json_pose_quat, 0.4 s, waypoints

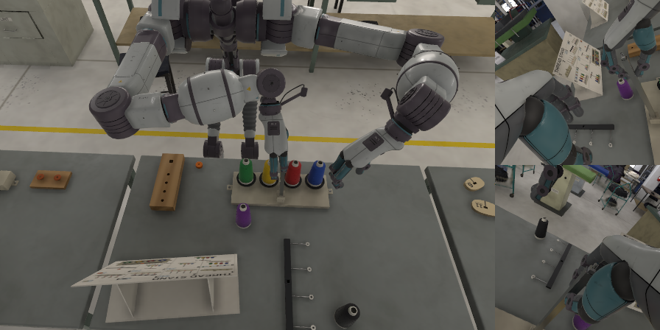R 594 211 1045, 1 12 -99, 100 -1 1, 19, tips 31 49 151, 32 77 154, 6 99 154. L 684 397 1126, 1 0 -100, -49 87 0, 54, tips 22 -21 153, 34 -95 155, 9 -96 155. Base. Camera 1183 134 1850, -58 -2 -81, -5 100 0
{"right": {"position": [0.594, 0.211, 1.045], "rotation": [0.038, -0.710, -0.702, -0.045], "gripper": 0.019, "thumb": [0.031, 0.049, 0.151], "index": [0.032, 0.077, 0.154], "middle": [0.006, 0.099, 0.154]}, "left": {"position": [0.684, 0.397, 1.126], "rotation": [0.003, -0.255, 0.967, -0.001], "gripper": 0.054, "thumb": [0.022, -0.021, 0.153], "index": [0.034, -0.095, 0.155], "middle": [0.009, -0.096, 0.155]}, "base": [0.000, 0.000, 0.000]}

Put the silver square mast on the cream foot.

{"right": {"position": [0.571, 0.226, 1.045], "rotation": [-0.014, -0.709, -0.703, -0.055], "gripper": 0.005, "thumb": [0.033, 0.067, 0.144], "index": [0.031, 0.063, 0.149]}, "left": {"position": [0.684, 0.396, 1.127], "rotation": [0.003, -0.253, 0.967, -0.003], "gripper": 0.055, "thumb": [0.021, -0.021, 0.153]}, "base": [0.001, 0.000, -0.001]}
